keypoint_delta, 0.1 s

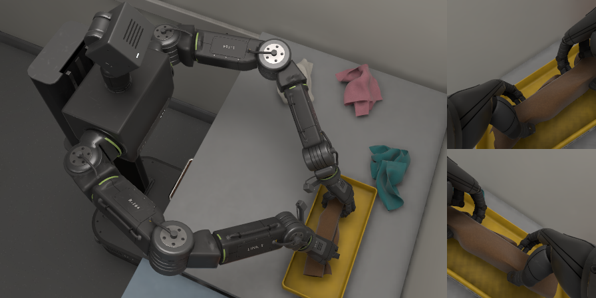R 257 1272 368, 8 98 19, 91 0 -41, 42, tips 13 12 105, 20 66 105, 6 67 105, -9 36 47, -18 35 43. L 308 1273 480, -9 98 -19, -91 0 41, 41, tips 12 -11 104, 19 -65 105, 5 -65 105, -8 -36 47, -18 -35 42. Base. Camera 2172, -1 88 47, 100 1 0

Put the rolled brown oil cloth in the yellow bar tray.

R506513497514500494487500506t501527494i498486497m500486496r500500500l500500500 L506513498514500493487500506t503473493i499515497m500514496r500500500l500500500
